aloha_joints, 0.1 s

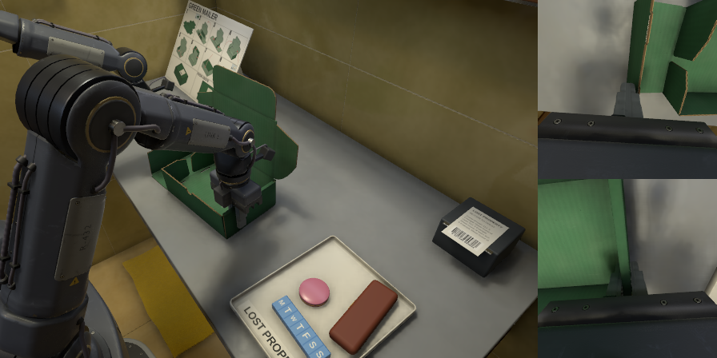R joints -32 37 -24 96 -7 54 16, 477 -123 31, 0 0 -100, -1 -100 0, 9. L joints -7 26 -5 95 -12 61 8, 477 199 68, 0 -13 -99, 0 -99 13, 0. Torso joints 413. Base. Camera 131 -570 623, 54 54 -65, 70 -71 -1
[-0.130, 0.453, -0.094, 1.650, -0.202, 1.058, 0.141, 0.00, -0.558, 0.642, -0.421, 1.668, -0.114, 0.947, 0.280, 0.08, 0.413, 0.000, 0.000, 0.000]

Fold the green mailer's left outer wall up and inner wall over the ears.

[-0.126, 0.459, -0.093, 1.652, -0.199, 1.051, 0.138, 0.00, -0.551, 0.656, -0.420, 1.675, -0.113, 0.931, 0.277, 0.04, 0.413, 0.000, 0.000, 0.000]
